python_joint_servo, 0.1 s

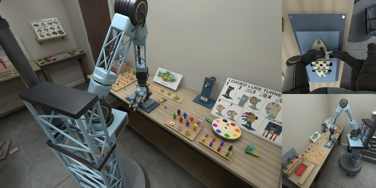R joints 34 28 26 138 -36 21 -133, 478 -88 32, -1 -1 -100, -91 41 1, 19, tips 0 -23 157, 30 119 162, 0 19 161, -30 118 163. Torso joints 525. Base. Camera -332 -458 773, 73 35 -59, 40 -92 -4
arm.servo_j([0.600, 0.488, 0.447, 2.401, -0.624, 0.370, -2.329])
arm.gripper.move(0.019)
arm.move_thumb(0.000, -0.023, 0.157)
arm.move_index(0.030, 0.119, 0.162)
arm.move_middle(0.000, 0.019, 0.161)
arm.move_ring(-0.030, 0.118, 0.163)
torso.move(0.525)
base.move(0.000, 0.000, 0.000)

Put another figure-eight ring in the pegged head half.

arm.gripper.move(0.016)
arm.move_thumb(0.000, -0.022, 0.157)
arm.move_index(0.030, 0.119, 0.161)
arm.move_middle(0.000, 0.018, 0.160)
arm.move_ring(-0.030, 0.119, 0.162)
